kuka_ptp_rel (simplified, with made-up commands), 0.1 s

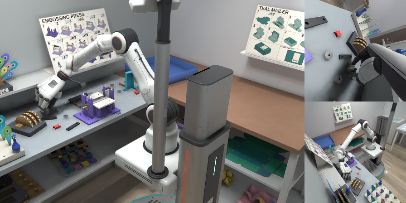R joints -6 32 92 40 60 -158, 706 212 35, 44 11 -89, -23 97 1, 15, tips 21 41 176, 30 93 178, 1 61 105, -15 57 94, -30 55 85. Torso joints 401. Base. Camera -752 971 889, 60 -66 -46, -73 -68 2

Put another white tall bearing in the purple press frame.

GRIP(9.0)
SET_index({index_x 0.5, index_y -2.9, index_z 0.0})
